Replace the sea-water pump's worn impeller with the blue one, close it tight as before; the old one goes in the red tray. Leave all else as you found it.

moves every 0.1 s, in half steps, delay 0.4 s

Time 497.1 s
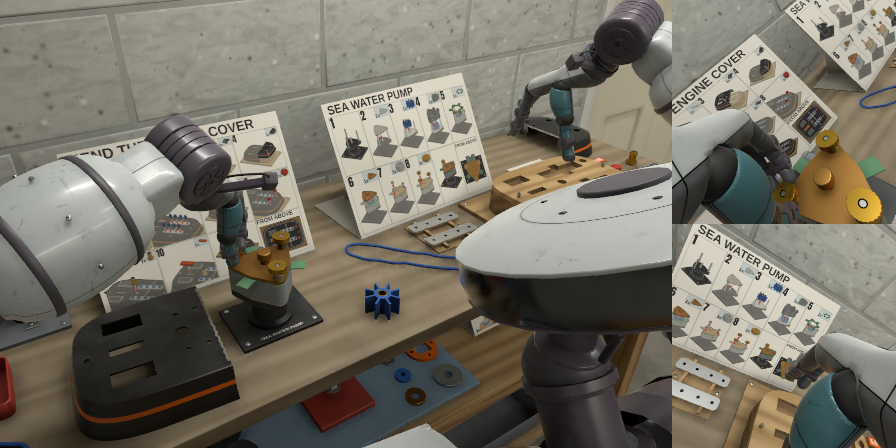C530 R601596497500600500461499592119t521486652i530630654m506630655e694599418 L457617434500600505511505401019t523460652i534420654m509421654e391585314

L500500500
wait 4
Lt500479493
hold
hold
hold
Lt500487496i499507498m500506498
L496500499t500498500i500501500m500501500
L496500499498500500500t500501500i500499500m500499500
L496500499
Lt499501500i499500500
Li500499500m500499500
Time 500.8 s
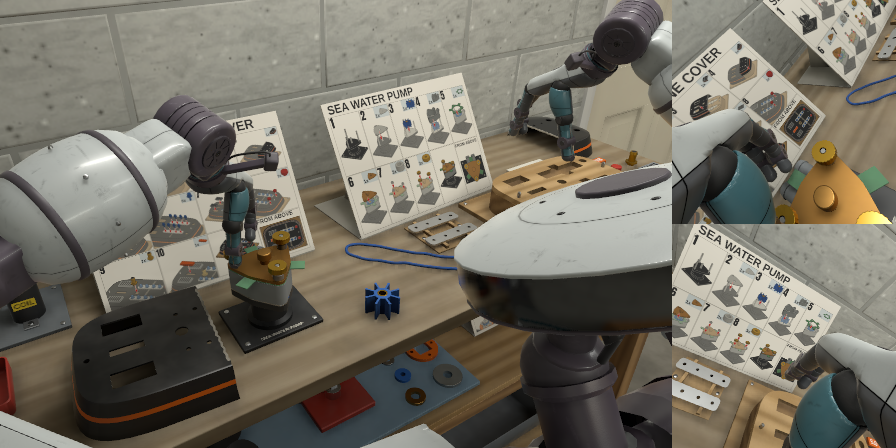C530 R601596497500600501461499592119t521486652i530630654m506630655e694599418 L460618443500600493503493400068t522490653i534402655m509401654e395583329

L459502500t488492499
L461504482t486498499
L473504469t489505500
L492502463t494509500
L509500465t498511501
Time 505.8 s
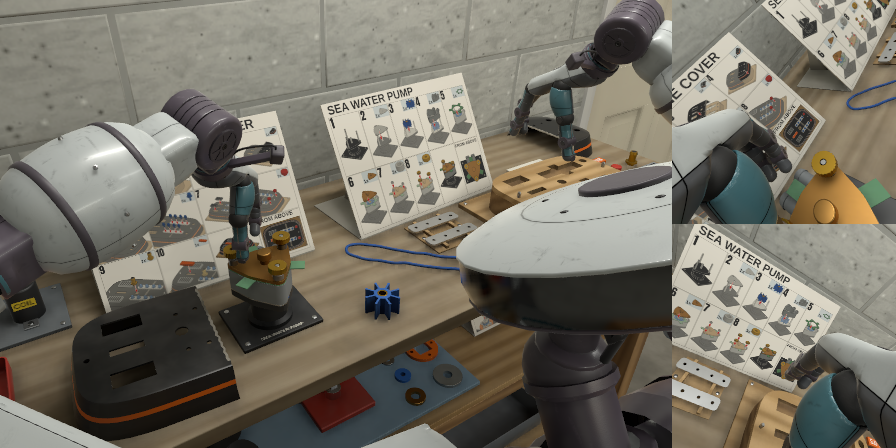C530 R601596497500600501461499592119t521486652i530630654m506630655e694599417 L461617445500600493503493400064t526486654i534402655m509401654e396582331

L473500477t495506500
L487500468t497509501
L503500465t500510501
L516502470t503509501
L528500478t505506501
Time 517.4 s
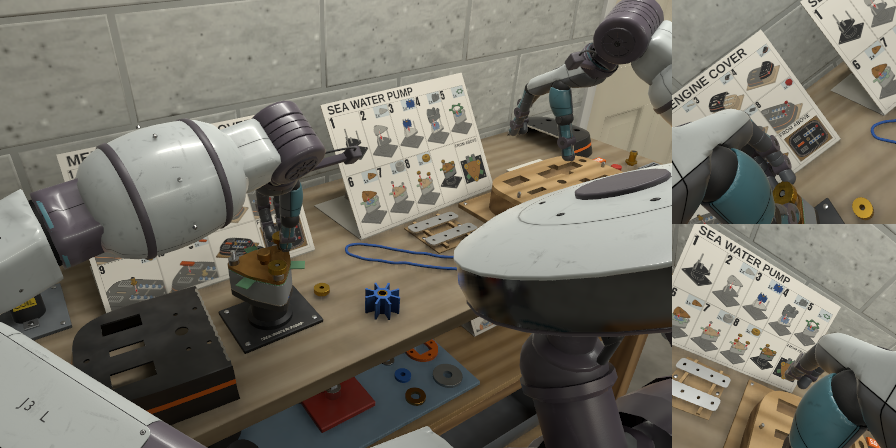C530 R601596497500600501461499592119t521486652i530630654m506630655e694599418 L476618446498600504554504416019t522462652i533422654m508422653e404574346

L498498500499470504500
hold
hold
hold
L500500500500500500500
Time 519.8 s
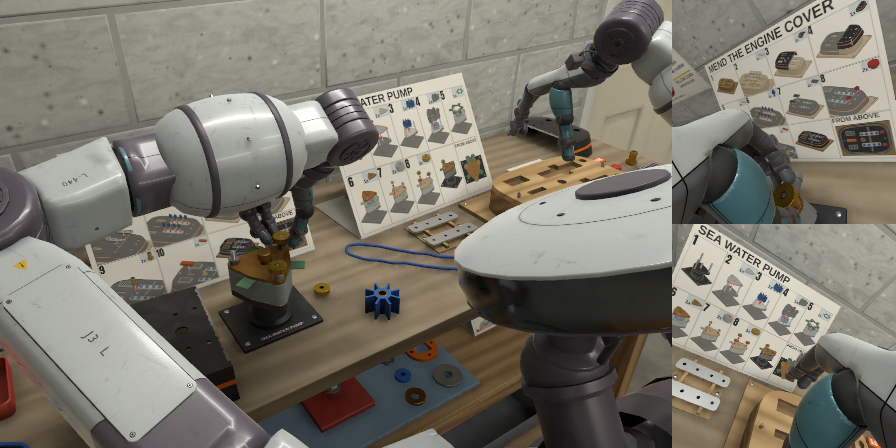C530 R601596497500600500461499592119t521486652i530630654m506630655e694600418 L476617446496600502592505460028t521467653i534418654m509419654e415566360

hold
hold
L500500500498500498500
L496502503497504495500
L493502506494510489500
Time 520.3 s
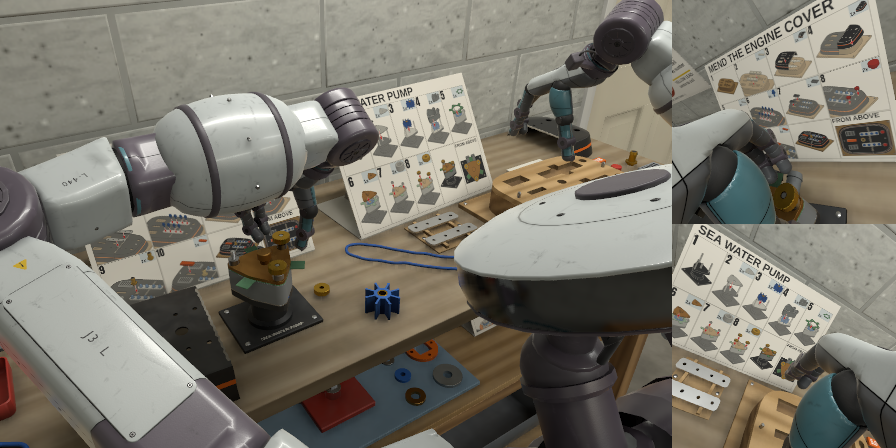C530 R601596497500600500461499592119t521486652i530630654m506630655e694600418 L476617446496600502592505460060t521482653i534402654m509402654e415566360

L485504507493512487500
L482504514495510487500
L480504529
L476502542499502496500
L475500538e503502505
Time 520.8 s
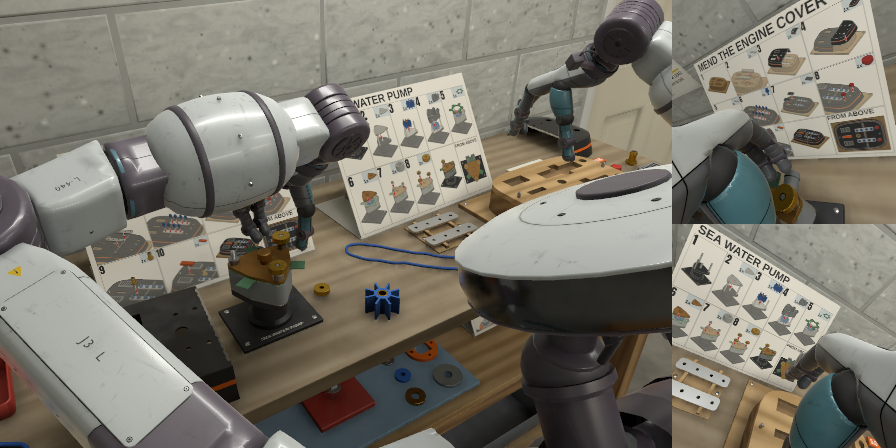C530 R601596497500600501461499592119t521486652i530630654m506630655e694600418 L474618447502600498589497455060t521482653i534402654m509402654e413568358

L471500529t501494500e500498498
L464500512t500491500
L462500496t497490500
L467500478t494490500
L477500468t489492500
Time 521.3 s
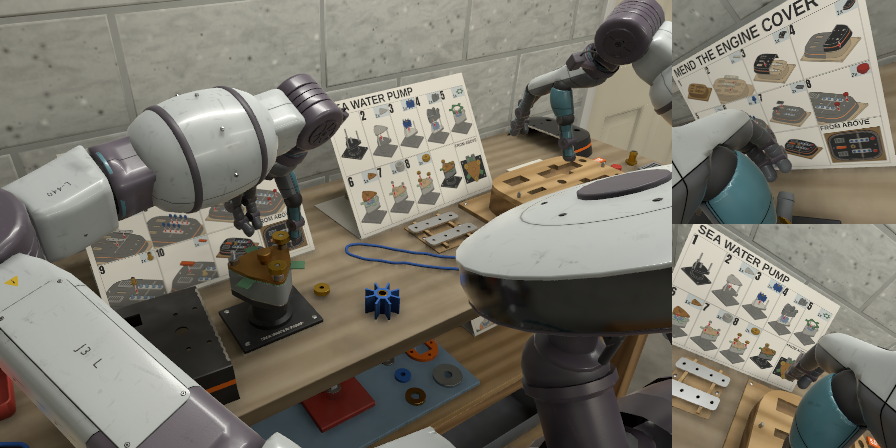C530 R601597497500600500461499592119t521486652i530630654m506630655e694600418 L469618455507600496588492452067t524489653i534402654m509402654e413570359

L492502461t485497500
L510502461t487504500
L527502472t492509500e501490496
L536500486t496511500
L536500505t500510500
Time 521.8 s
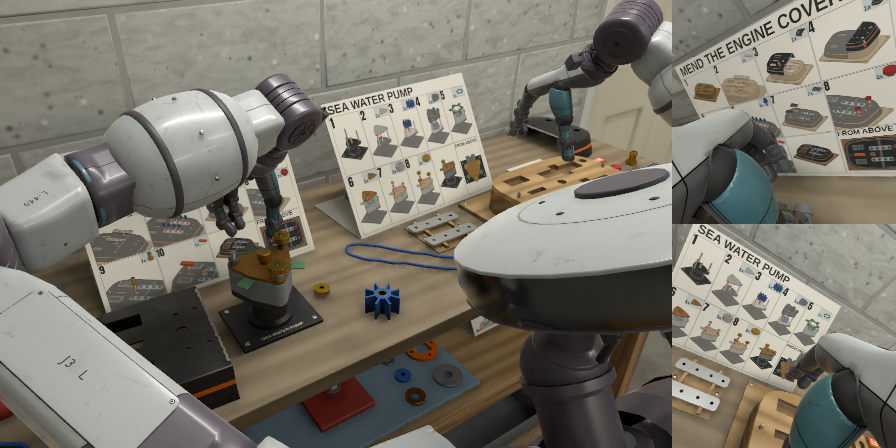C530 R600596497500600500461500592119t521486652i530630654m506630655e694600418 L462618451507600497588492454049t523471653i534402654m509402654e408572353

L530502518t504509500
L518502529t508506501
L505500534t510501501
L491500533t511496501
L477500525t509491501
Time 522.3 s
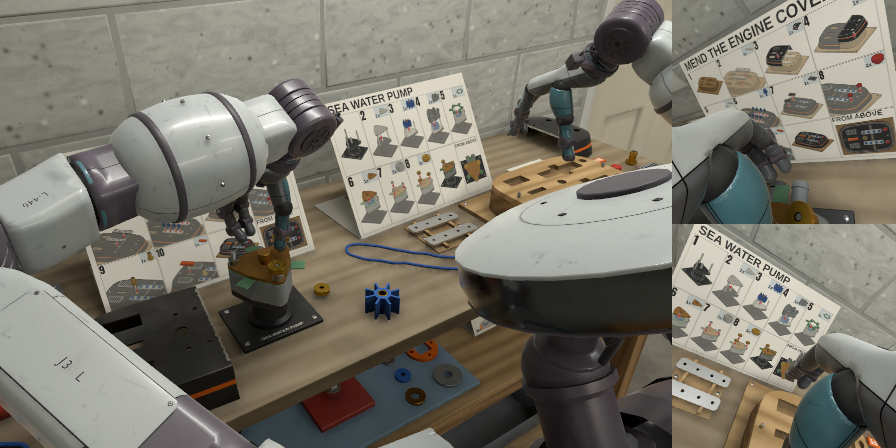C530 R601596497500600501461499592119t521486652i530630654m506630655e694599418 L469618449506600497587493452063t511485652i534402654m509402654e410570355

L466500511t505489500
L463500498t501487500e487498478
L468500482t496488499
L479500470t492492499
L494500462t489497500
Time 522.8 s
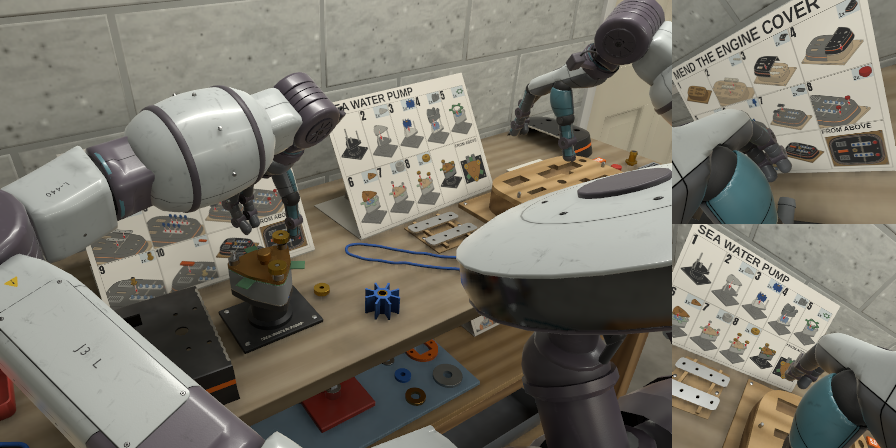C530 R601597497500600500461499592119t521486652i530630654m506630655e694599418 L467618456507600496588492452067t528489653i534402654m509402654e412571358

L509502463t487504501
L527502472t489510501
L537502484t492515501
L539502502t498516501
L532502518t502513501
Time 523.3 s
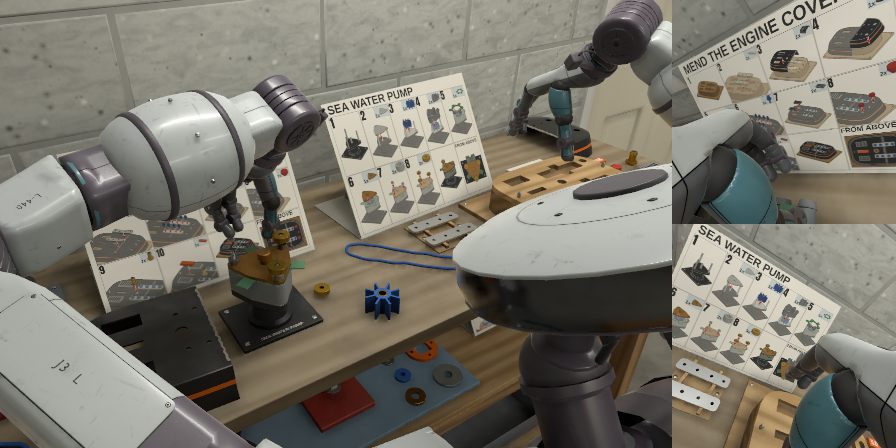C530 R600596497500600500461500592119t521486652i530630654m506630655e694600418 L462618450507600497588492453046t526468652i534402654m509402654e408571352

L521502530t507508501e520492528
L505500536t509503501e519490525
L491500533t509497501
L474500524t507493500
L465502509t504490500
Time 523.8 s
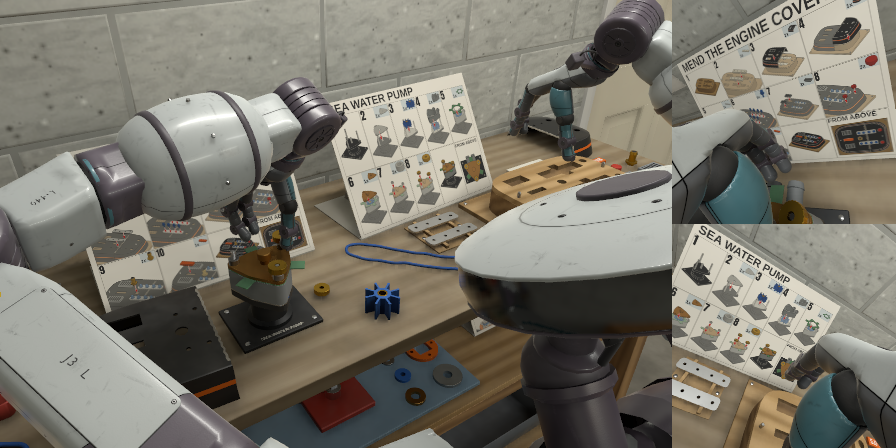C530 R601596497500600501461499592119t521486652i530630654m506630655e694600418 L470618450506600496587493452068t513490653i534402654m509402654e411570357

L465500497t500488500
L469500480t495488500
L477500470t492491499
L490500463t489491499
L502500459t481491499e489496478
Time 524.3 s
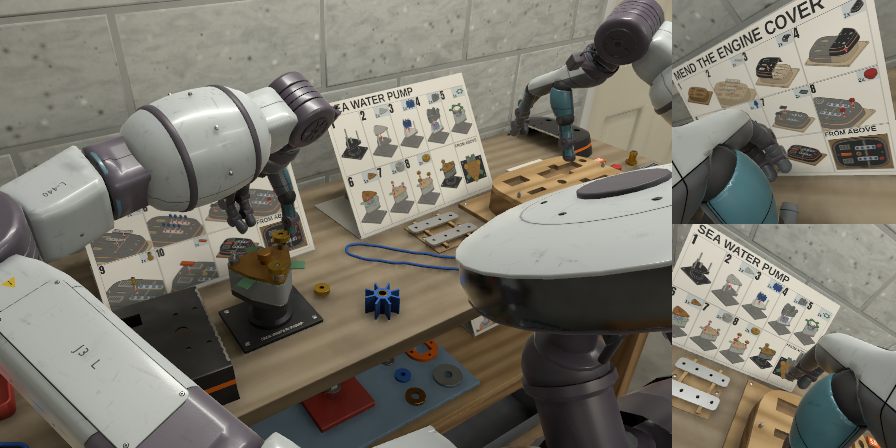C530 R601597497500600500461500592119t521486652i530630654m506630655e694600418 L465618456507600496588492453065t530487653i534402654m509402654e411571357

L517502464t478501500e495492487
L532504477t480512501
L540504498t487517502
L538504515t495517501
Lt502513501
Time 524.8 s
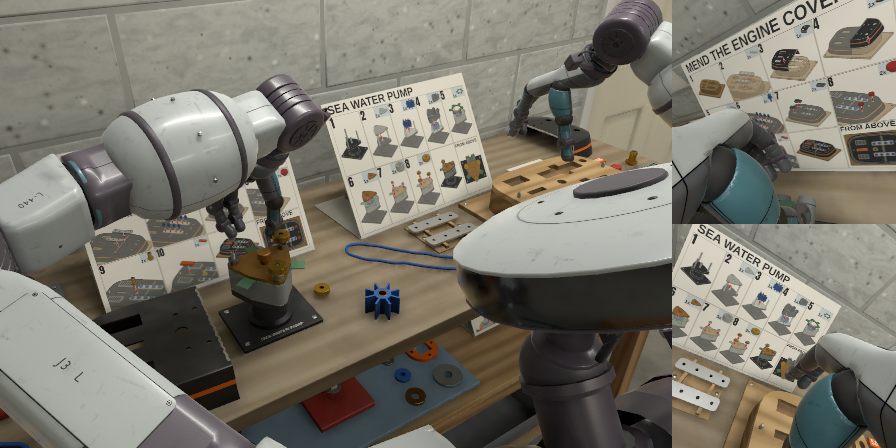C530 R600596497500600500461500592119t521486652i530630654m506630655e694600418 L463617449507600497589492454043t524465651i534402654m509402654e408570352

L506502507t507508501
Lt509503501
Lt508499501
Lt507497501
Lt506495501
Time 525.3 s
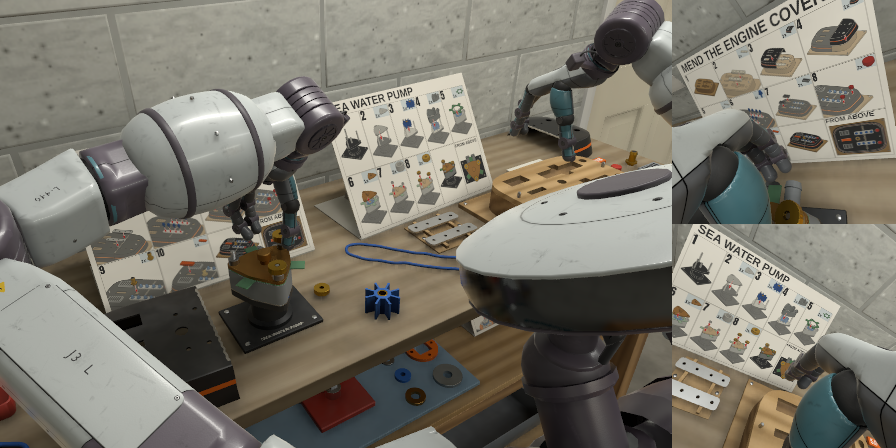C530 R601597497500600500461500592119t521486652i530630654m506630655e694600418 L470618450506600497588493452066t512488652i534402654m509402654e411570356

L502500510t506494500
L501500524t505493500
L492500532t503492500
L480500531t502491500
L469500519t500490500e497500495
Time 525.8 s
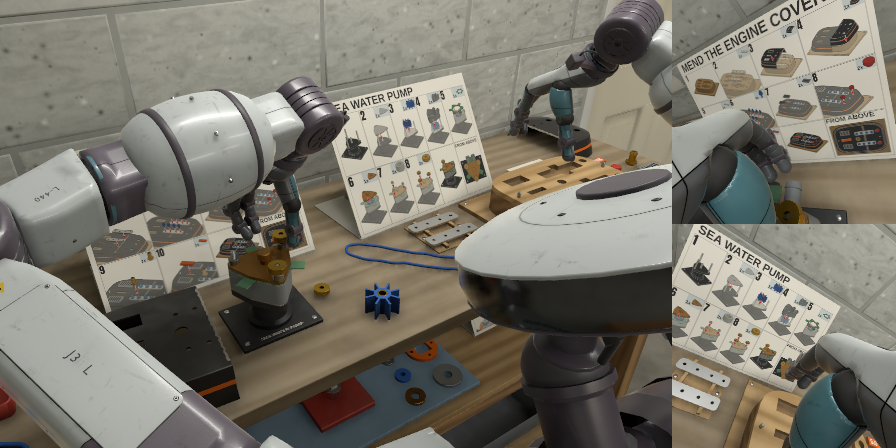C530 R601596497500600501461499592119t521486652i530630654m506630655e694599418 L471618450506600497588493452066t521488654i534402654m509402654e411570356

L464500502t497492499e490496482
L468498486e485502477
L476500472t494500500e479506470
L491502467t494504500
L505500464t494508501
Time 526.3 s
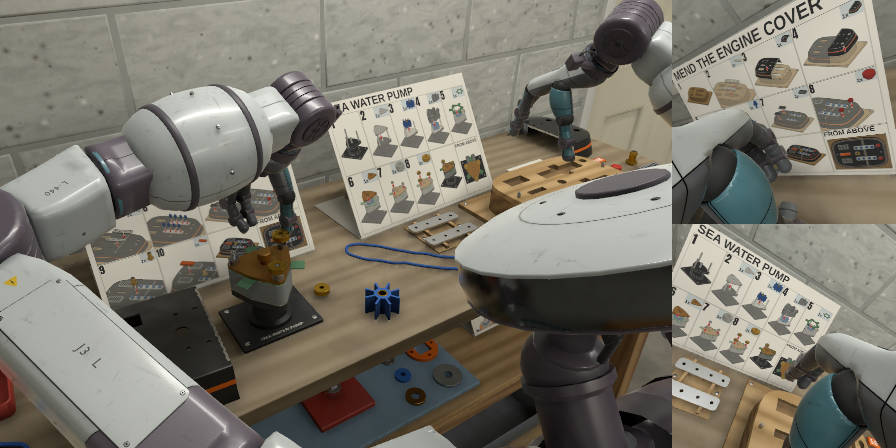C530 R601597497500600500461500592119t521486652i530630654m506630655e694600418 L465618456507600496588492453056t527478653i534402654m509402654e412570357

L520500471t496510501
L531500481t499512501
L536502496t502510500
L535502511t505506500
L539498508504500507500t506502500e524480528
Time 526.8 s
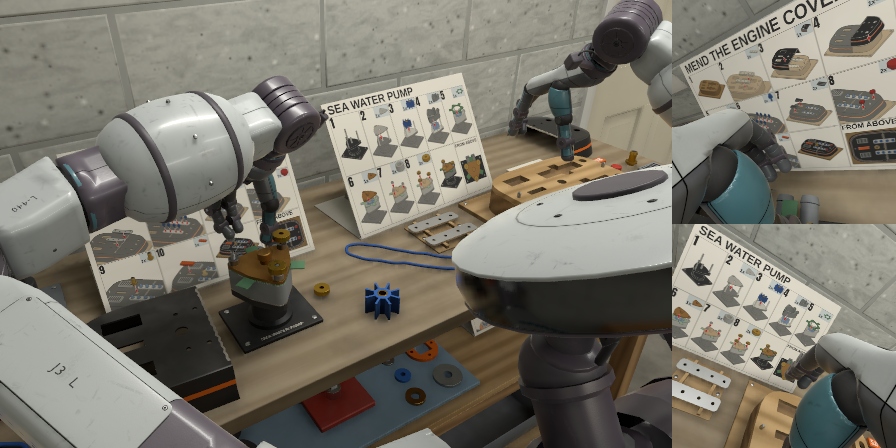C530 R600596497500600501461499592119t521486652i530630654m506630655e694600418 L463617448507600497588493453054t517476653i534402654m509402654e408571351

L547492488510500518500t505498500
L541490479510500518500t503497500
L520494488t501496500
hold
hold
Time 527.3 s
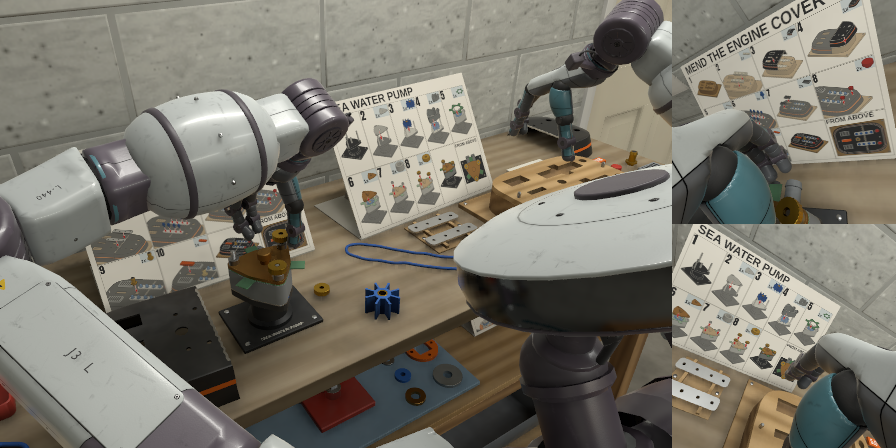C530 R601597497500600500461500592119t521486652i530630654m506630655e694600418 L474617448500600500588500452065t521487653i534402654m509402654e413567357

L498500500
Lt499499500
hold
L502498498
hold
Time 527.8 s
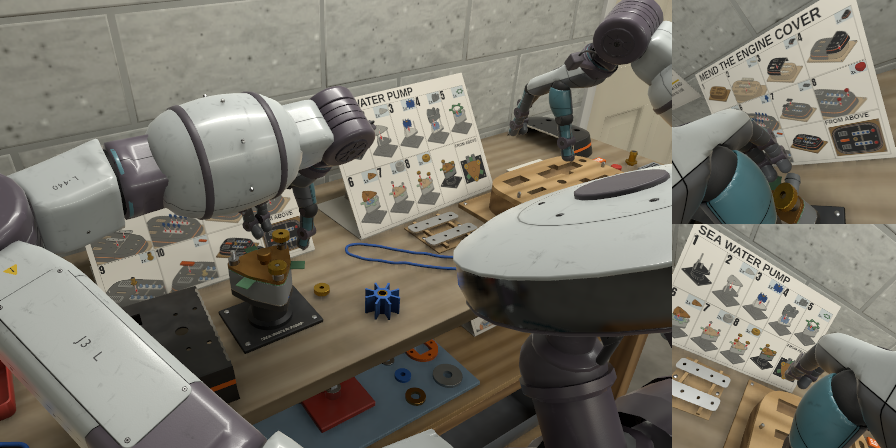C530 R600596497500600500461500592119t521486652i530630654m506630655e694600418 L476616446496600502588504452061t522483653i534402654m509402654e414566358

hold
hold
Lt500498500i500502500m500502500
Lt500494500i500505500m500505500
Lt500491500i500509500m500509500
Lt500490500i500510500m500510500
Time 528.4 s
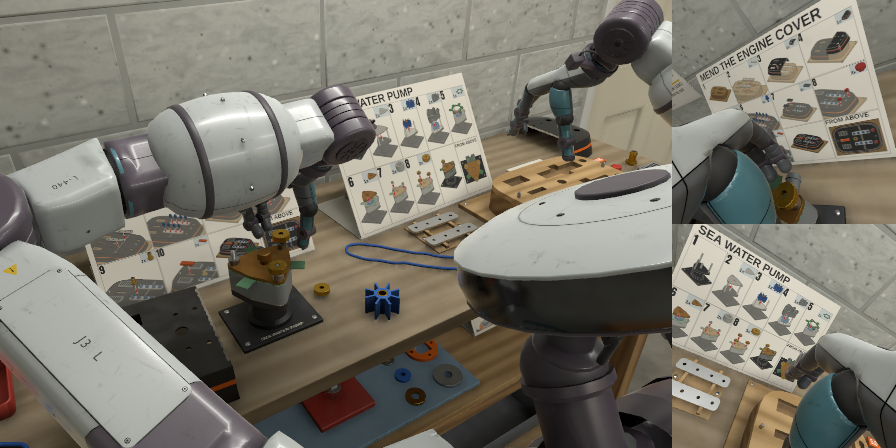C530 R601596497500600500461499592119t521486652i530630654m506630655e694600418 L476616446496600502588504452061t521483653i534402654m509402654e414566358

Lt500490500i500511500m500511500
Lt500491500i500511500m500511500
Lt500491500i500511500m500511500
Lt500490500i500505500m500505500
Lt500501500i500501500m500500499
Lt501496498i499504498m500503498
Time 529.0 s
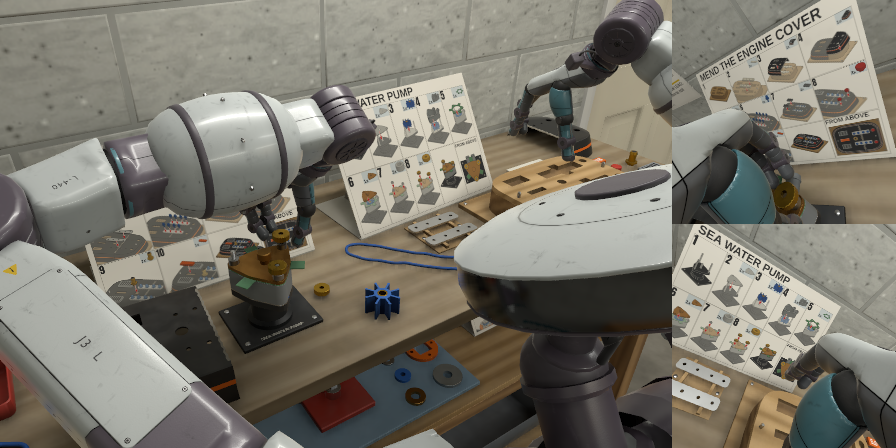C530 R601596497500600500461499592119t521486652i530630654m506630655e694600418 L476616446496600502588504452034t521470653i534416655m509416654e414566358

Lt501488496i498508497m499508497
Lt502480494i498512496m499511496
hold
Lt502480494i498512497m500510496
hold
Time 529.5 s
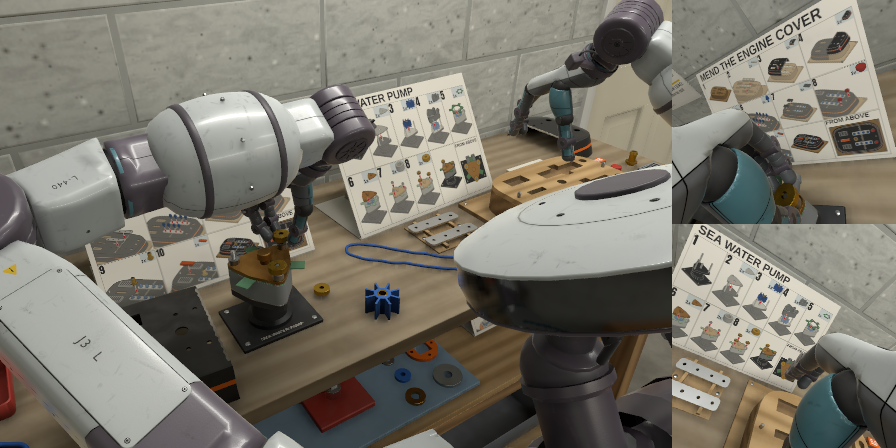C530 R601596497500600500461499592119t521486652i530630654m506630655e694600418 L476616446496600502588504452022t522464653i534421655m509421654e414566358

hold
hold
L500498500
L500496500
L500496500
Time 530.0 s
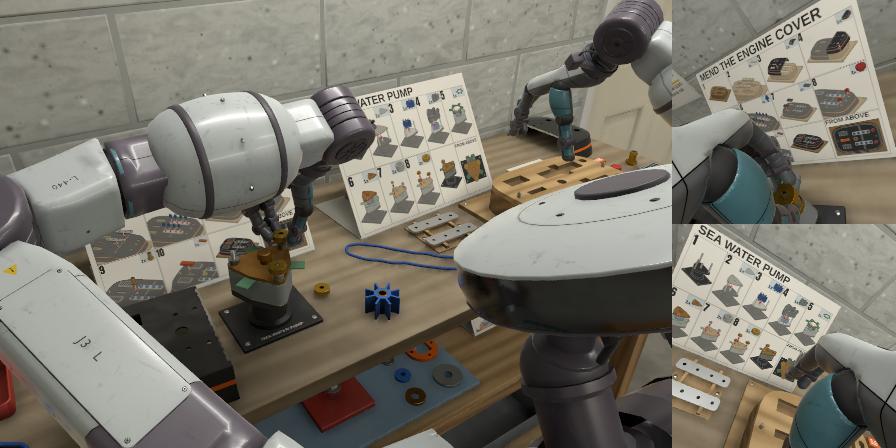C530 R601596497500600500461499592119t521486652i530630654m506630655e694600418 L476616446496600502588504452020t522463652i533422655m509423654e414566358

L500494500
L500494500
L500490500
L500480502500498500500
L503472505
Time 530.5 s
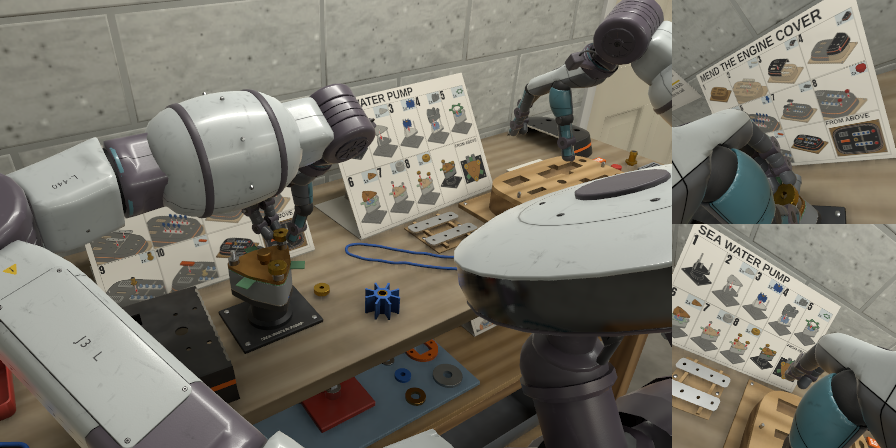C530 R601596497500600500461499592119t521486652i530630654m506630655e694600418 L476615446496600502588504452020t522463652i533423655m509423654e414566358

L515496523500498500500
L528528543500496500500e532504546
L539554559498494500500e544512564
L542564565500494500500e549516567
L539574559502494502500e551500557
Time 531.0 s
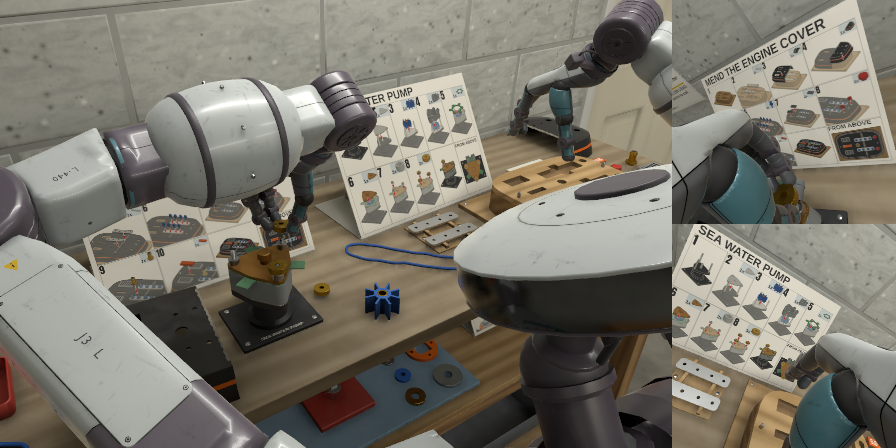C530 R601596497500600501461499592119t521486652i530630654m506630655e694600418 L477611448497600502588504453020t522463652i533423655m509423654e416564360

L532580546502494502500e545502548
L520584528502494500500e529522539
L509588512502494500500
L501578504
L500562500500498500500t501480494i499512496m499509497
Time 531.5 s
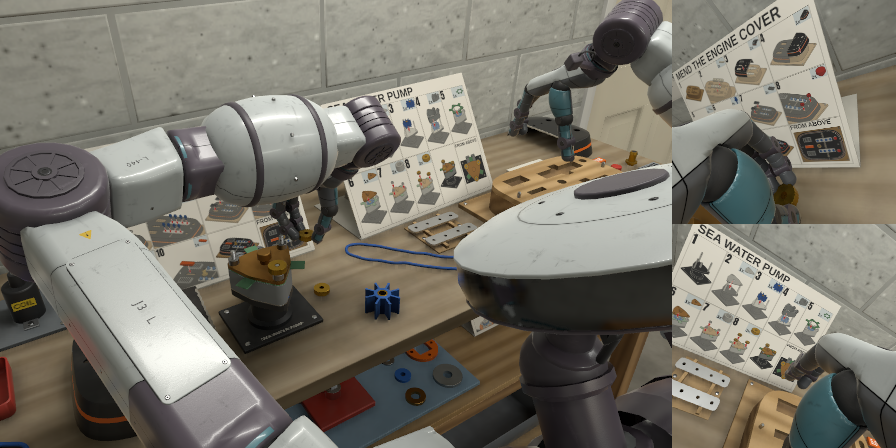C530 R601596497500600500461500592119t521486652i530630654m506630655e694600418 L487629464496600501591504459020t522463652i533423655m509423654e429566376

L500540500
L500524500e503508505
L500510498
L500502498
hold
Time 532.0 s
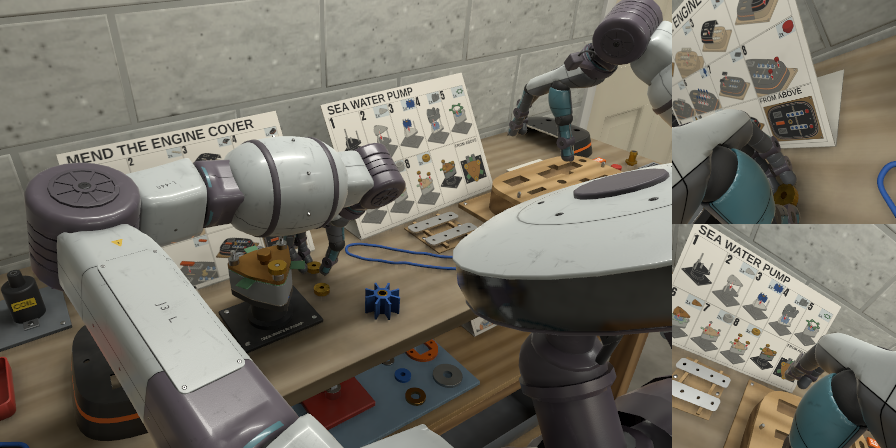C530 R600596497500600500461500592119t521486652i530630654m506630655e694599418 L488648466496600501592504462020t521463652i534423654m508423654e430576381

L500502500
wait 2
Lt501490497i499506498m500505498
Lt500501500i500501500m500501500
Li500499500m500499500
hold
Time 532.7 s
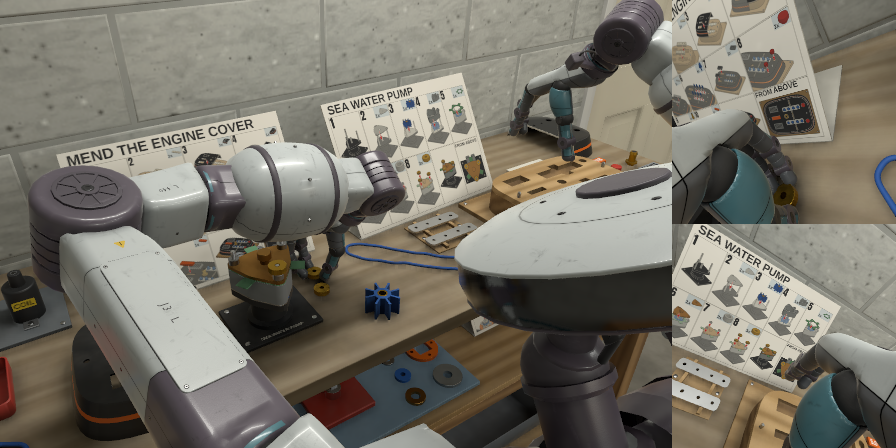C530 R601596497500600500461499592119t521486652i530630654m506630655e694599418 L488649465496600501592504462020t520463652i534423654m508423654e430576381

Lt500501500i500499500m500499500
Li500499500
Lt500506500i500495499m500495499
Lt501511500i499489499m500489499
Lt501515501i499489500m500489500
Lt501513501i499494500m500494500
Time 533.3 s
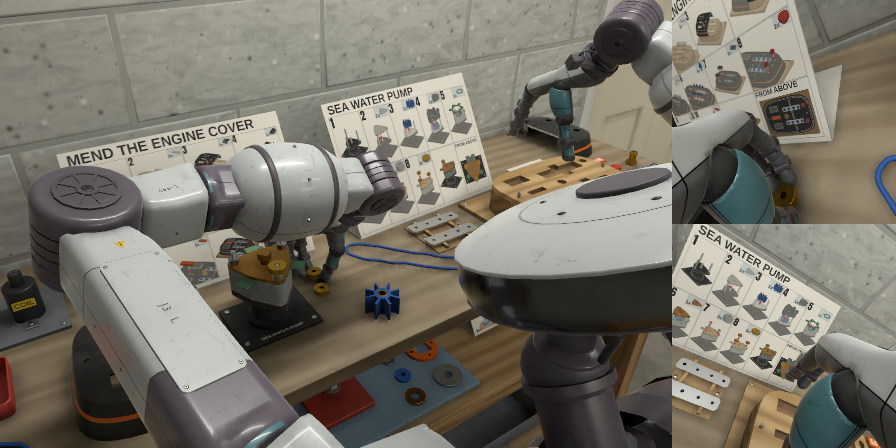C530 R601596497500600501461499592119t521486652i530630654m506630655e694599418 L488649465496600501592504462023t520464652i535421655m508421655e430576381

Lt501510501
hold
L500490500500502500500i500500501
L500470500500508500500
L500450500502524500500t500497500
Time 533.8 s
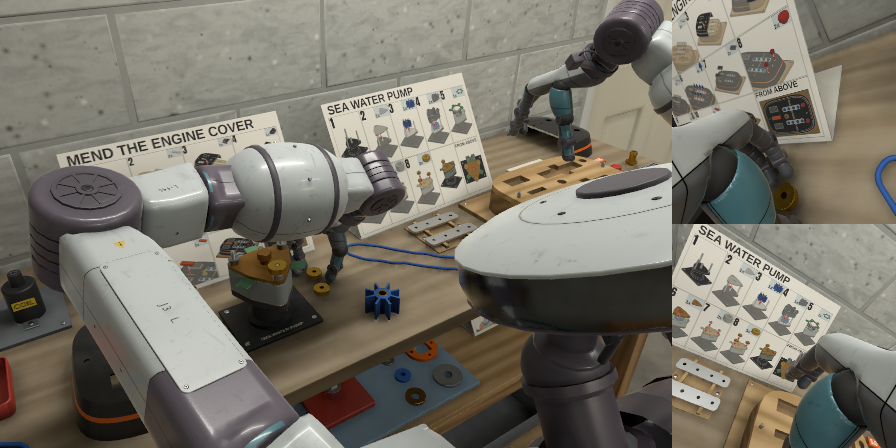C530 R601596497500600501461499592119t521486652i530630654m506630655e694599418 L488649465496600501592504462047t521477653i534410654m509409654e430576381

L500440500502546500500t500493500e468470456
L498438498500560500500e455470440
L498440498500566500500e452480437
L498440500502566498500e452490437
L500440500502566498500e449498435
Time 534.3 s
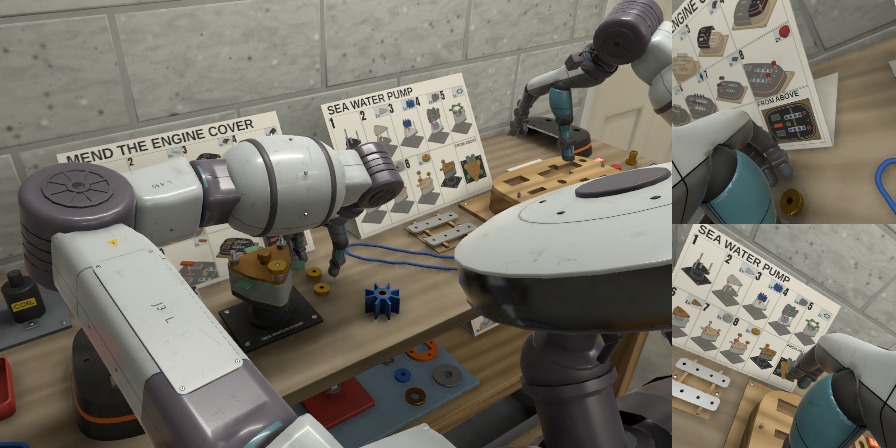C530 R601597497500600500461500592119t521486652i530630654m506630655e694600418 L488642466496600502586504450050t522480653i534410655m509409654e426571376

L498440498502566498500e455506440
L497442496502566498500e457512444
L497446495501566496500e460514445
L494450489501566496500
L492458481500566498500
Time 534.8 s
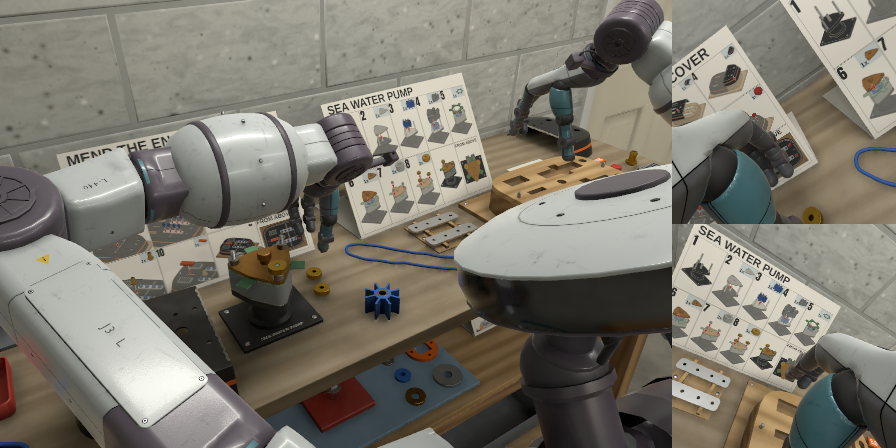C530 R601596497500600500461499592119t521486652i530630654m506630655e694599418 L488626465497600504542505410045t522475653i534410655m509409654e414568360

L488468474500566498500
L487476466499566496500e469536461
L483482461499566496500e472538465
L482488453500566498500e475542470
L483494448500566498500e479544476
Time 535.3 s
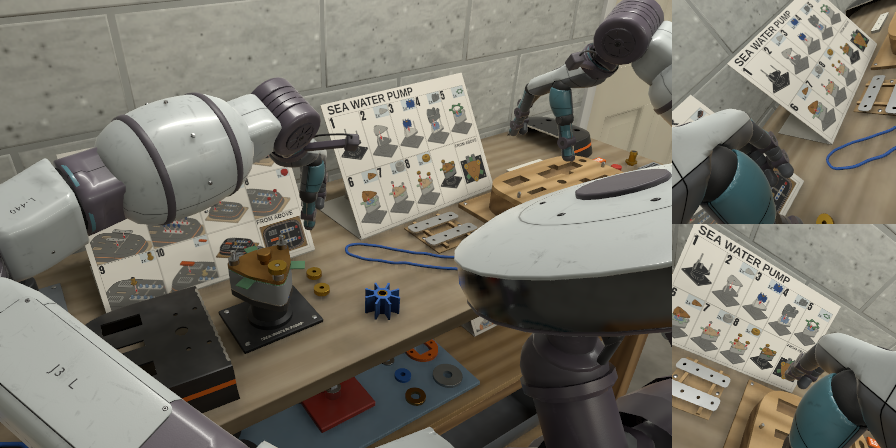C530 R601596497500600501461499592119t521486652i530630654m506630655e694599418 L487613462499600504482504402045t522475653i534410655m509409654e405574348

L481496447498566498500e485540485
L480498445498568498500e491538494
L480500445498568498500e494536501
L482500444496566499500e497532507
L482496444496566499500e503522516
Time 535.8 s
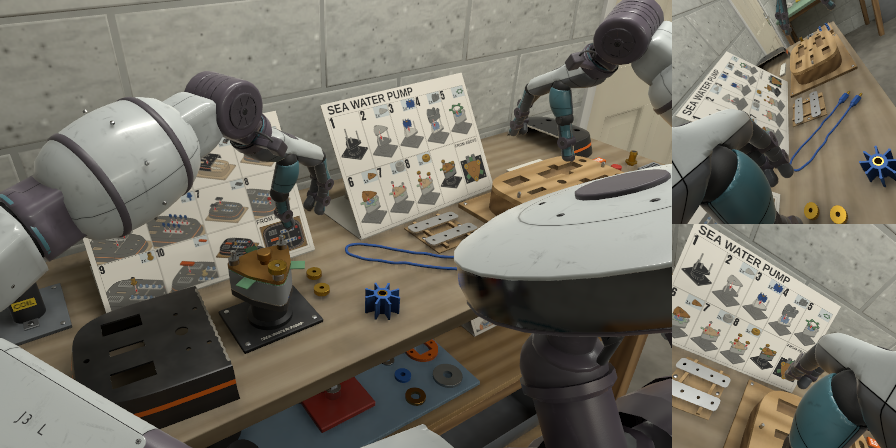C530 R601596497500600501461499592119t521486652i530630654m506630655e694599418 L483609450502600504429505430045t522475653i534410655m509409654e399584341

L482498444496566499500e506516519
L483498446496564501500e506512517
L483500448496562501500e509508523
L488500462496548501500
L494498483
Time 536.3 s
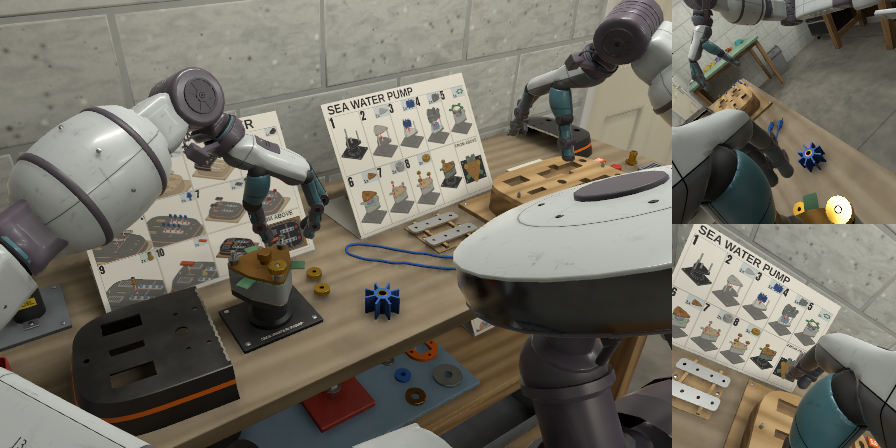C530 R601596497500600501461499592119t521486652i530630654m506630655e694599418 L479609434504600502401505484045t522475653i534410655m509409654e398592342

L499500494496506501500
hold
hold
hold
hold
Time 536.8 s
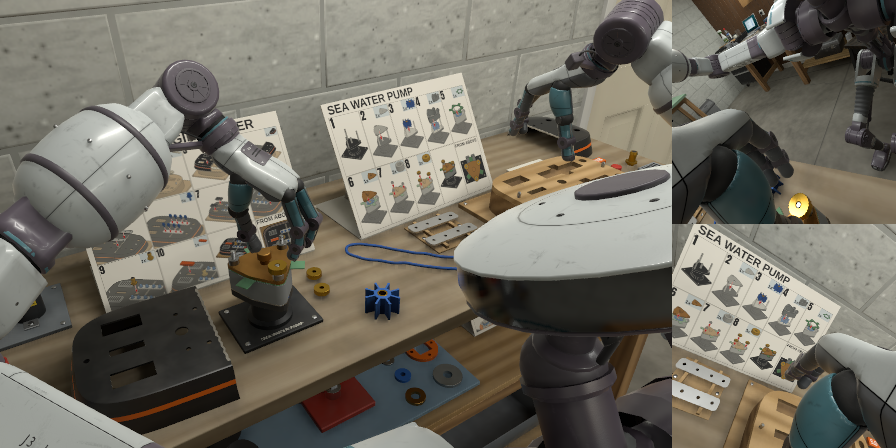C530 R601596497500600500461499592119t521486652i530630654m506630655e694600418 L476608425505600500403505523045t522475653i534410655m509409654e399593344

L498502502
hold
L500502500
hold
hold
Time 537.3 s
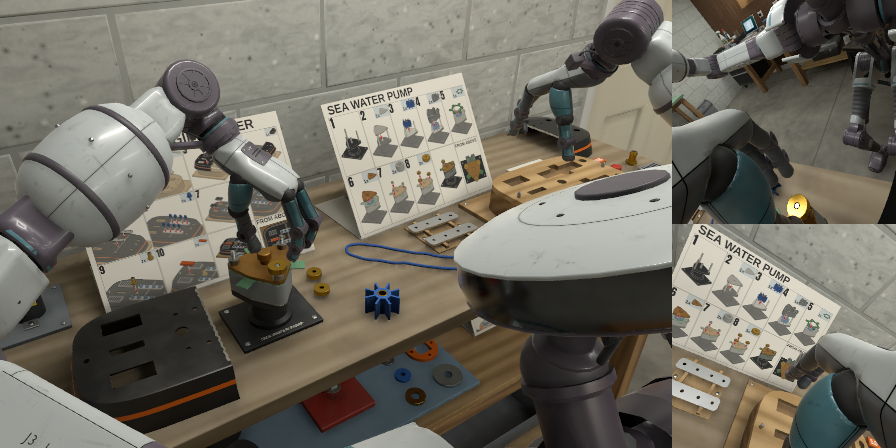C530 R601596497500600501461499592119t521486652i530630654m506630655e694600418 L476609425504600499403505523045t522475653i534410655m509409654e400593345

L498514500
L498526498
L498530498
L498524500
L500522500
L500522500
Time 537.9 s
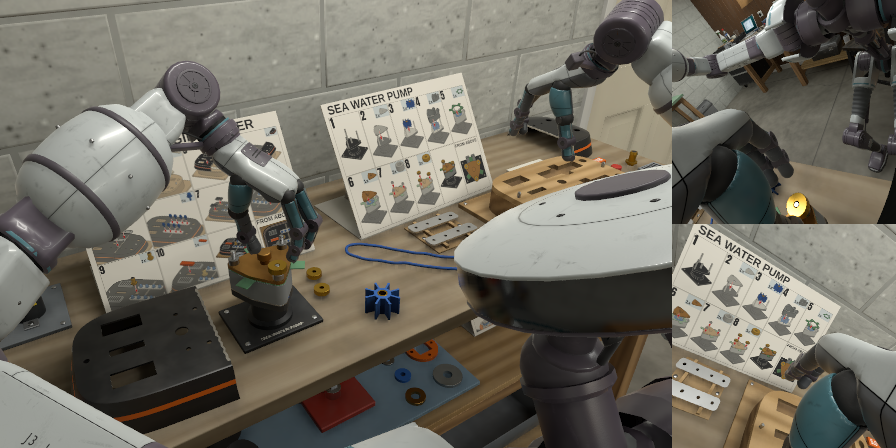C530 R601596497500600501461499592119t521486652i530630654m506630655e694600418 L475611425504600499403504523045t522475653i534410655m509409654e399595344

L500514498
hold
hold
hold
Lt500497500i500505500m501503501
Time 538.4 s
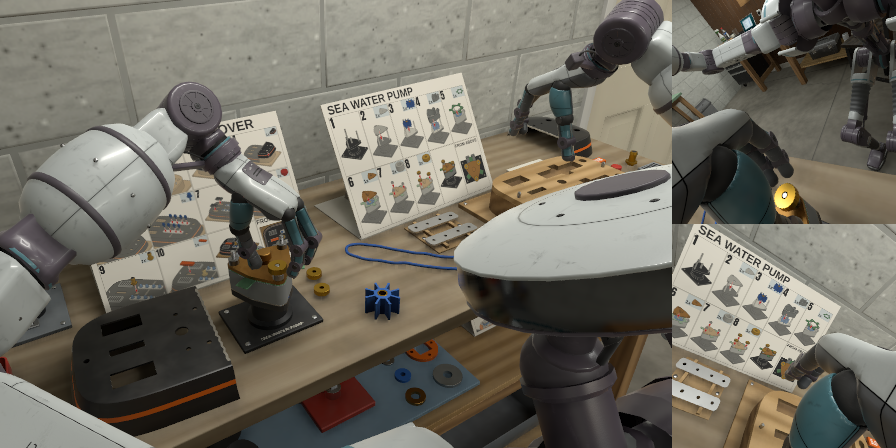C530 R601596497500600500461499592119t521486652i530630654m506630655e694600418 L475617425504600499403504523045t522475653i534410655m509409654e399598343

Lt500494500i500508500m501506501
Lt500491500i500511499m500509500
Lt500489500i500511500m500510500
Lt500489500i500506500m500511500
Lt500497500i500501500m500501500
Lt500496498i499504498m499503498
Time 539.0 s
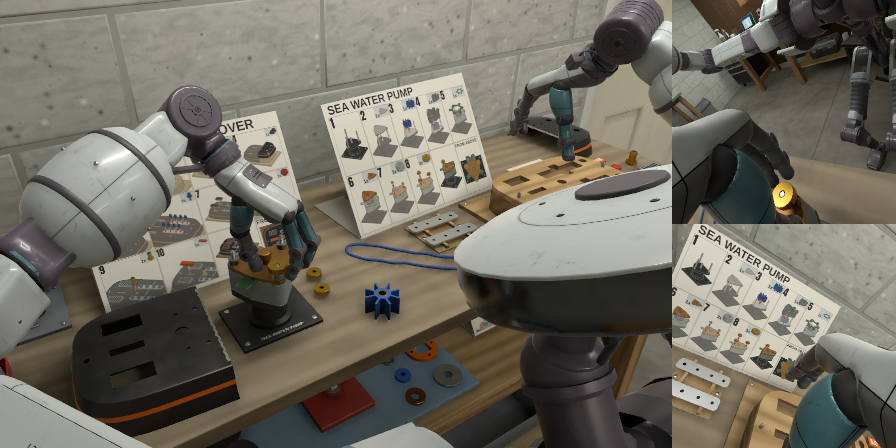C530 R601596497500600500461499592119t521486652i530630654m506630655e694600418 L475617424504600499403504523036t522471653i534416655m509414655e398598343

Lt501485495i498509497m499507496
Lt502476491i498514495m499513494
hold
L500500502500484500500t502476492i498516495m500514494e492494479
L500498500500456500500
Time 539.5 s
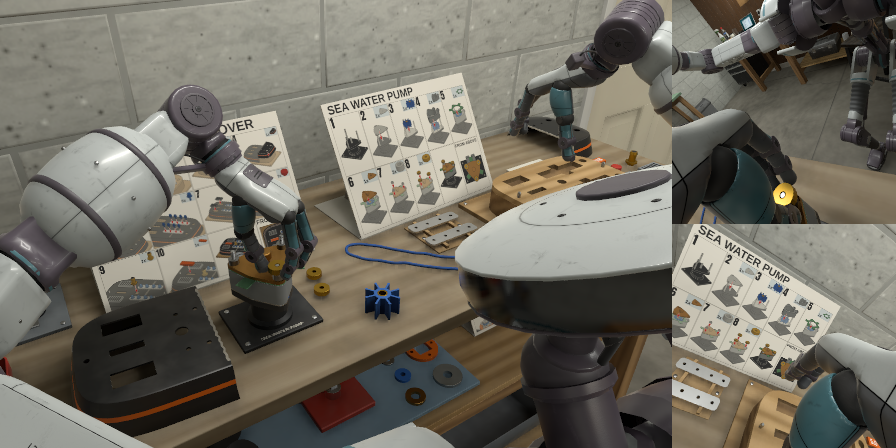C530 R601596497500600501461499592119t521486652i530630654m506630655e694600418 L475617424504600499403505523022t522463653i534421655m509420655e398598343

L500498500502434500500e475486430
L498500500502422500500
L498500500502418500500
L498500500502418500500e482482422
L498500502502436500500
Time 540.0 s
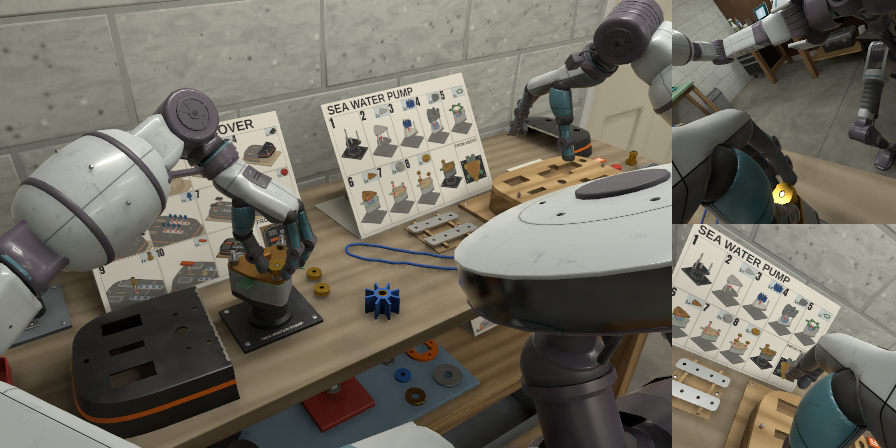C530 R601596497500600500461499592119t521486652i530630654m506630655e694600418 L475618424504600499400504502019t521461652i535423654m510421654e395596335

L498500502504468499500
hold
hold
hold
L498500500500500500500
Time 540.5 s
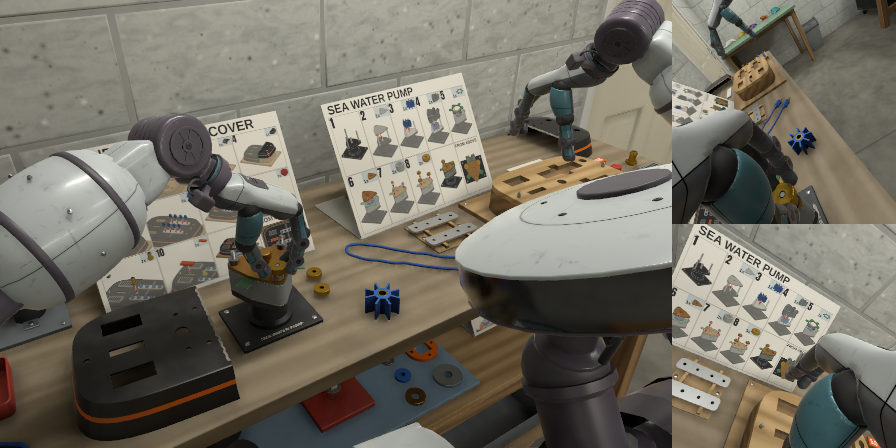C530 R601596497500600501461499592119t521486652i530630654m506630655e694599418 L476617424503600502419504441019t521462652i535423654m510421654e391593319

hold
Lt504475491m499513495
hold
L500500500
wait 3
L498500500t502482495i498510497m499509497
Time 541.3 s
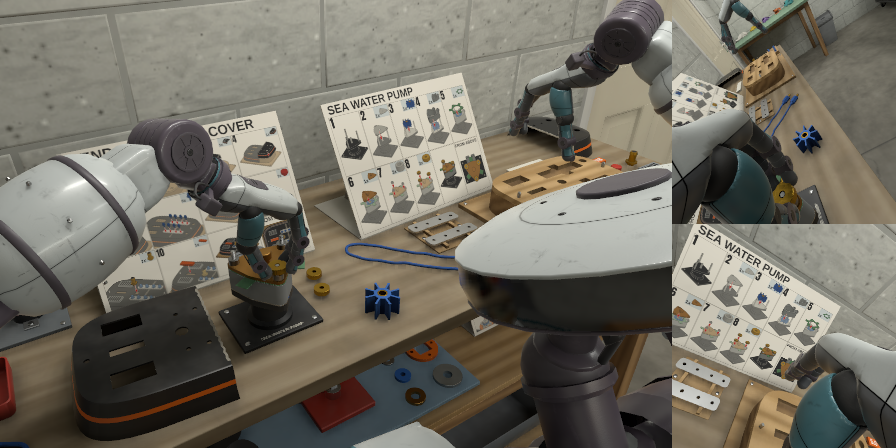C530 R601596497500600500461499592119t521486652i530630654m506630655e694599418 L476617424503600503420504440019t522461652i535423655m510421654e391593319

L498500502t501495499i499503499m500503499
L496500503t500501500i500499500m501500500
L496500503m500499500
hold
Lt500501500i500500499m500499500
Lt500503500i500498500m500497500
Lt499508500i499492500m500493500
Lt499511500i499487499m499491499
Lt500512501i499487500m499489500
Lt500511500i499489500m500489500
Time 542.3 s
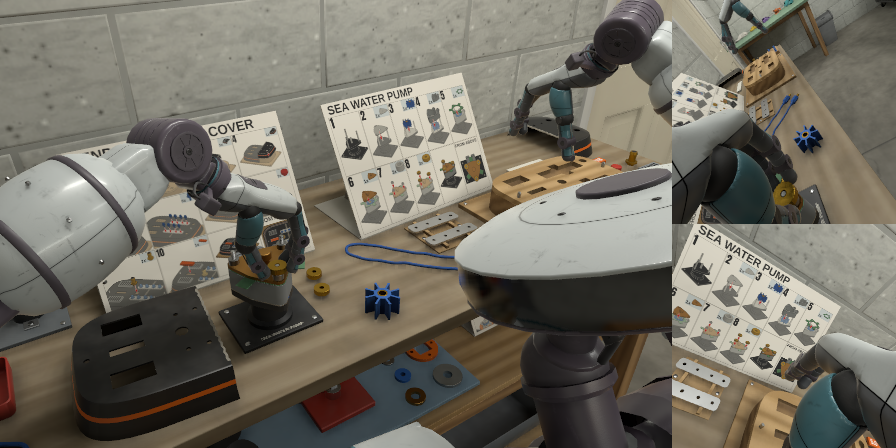C530 R601596497500600501461499592119t521486652i530630654m506630655e694599418 L475617424503600503420504440024t522464653i535420655m510419655e391593319

Lt500508500
hold
Lm500499500
hold
L505502503497506505500
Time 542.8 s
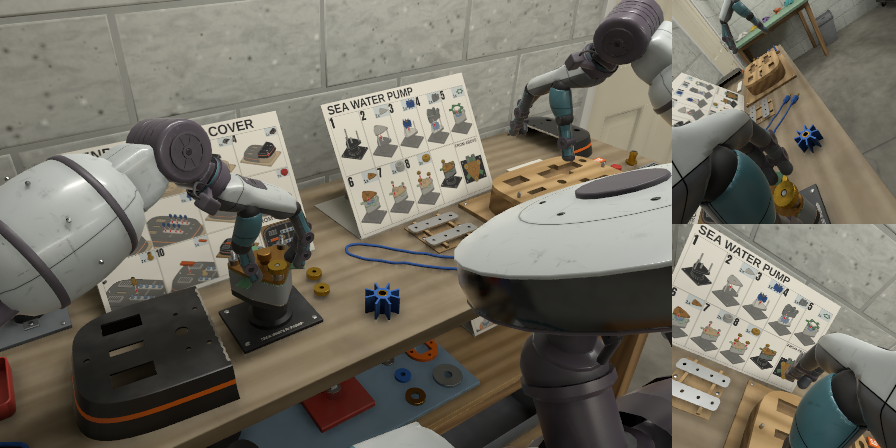C530 R601596497500600500461499592119t521486652i530630654m506630655e694599418 L475617424503600503420504440056t521479653i534403655m509404654e391593319

L509502504492510512500
L514504507491512514500
L522504510492510512500
L538504504495506507500
L547502500
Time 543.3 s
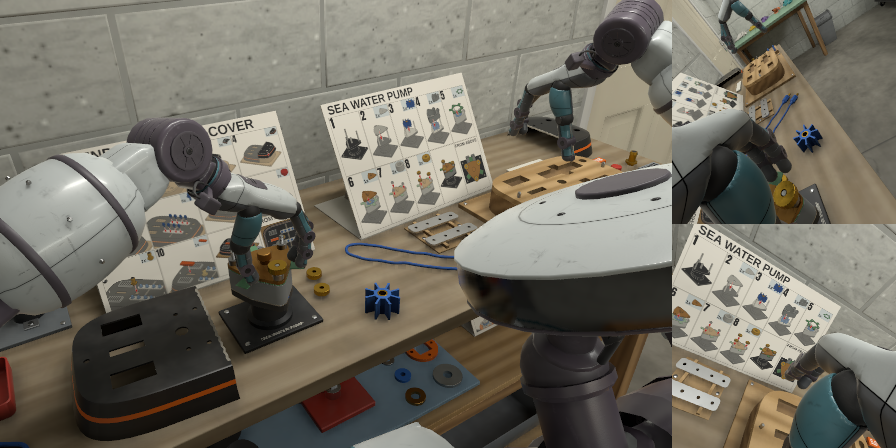C530 R601596497500600501461499592119t521486652i530630654m506630655e694599418 L476618424501600501418501443060t521482653i534402654m509402654e392592323

L544500503e511486524
L539498510t501495500
L529498522t500490500
L517500533t497488500
L498502539t493487500
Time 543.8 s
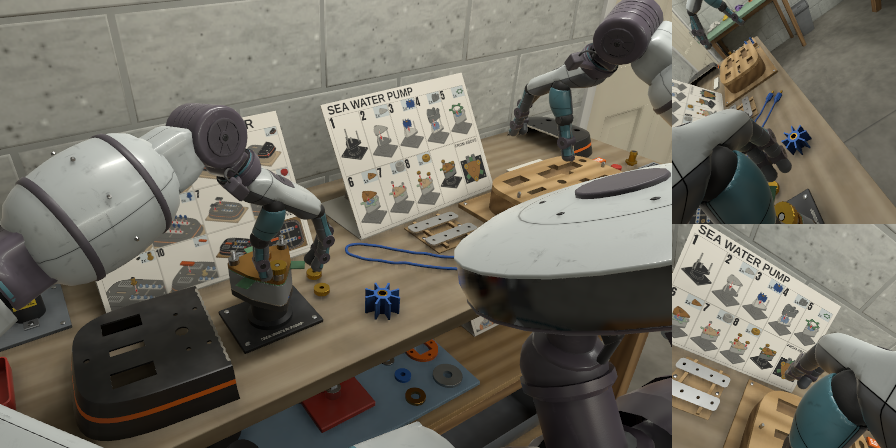C530 R600596497500600500461500592119t521486652i530630654m506630655e694599418 L484618426494600496415492448067t521489653i534402654m509402654e395588333

L483502536t489491499
L467504525t485496499
L459504509t488504500
L463502489t493508500e488504474
L471502478t497511501e487502466
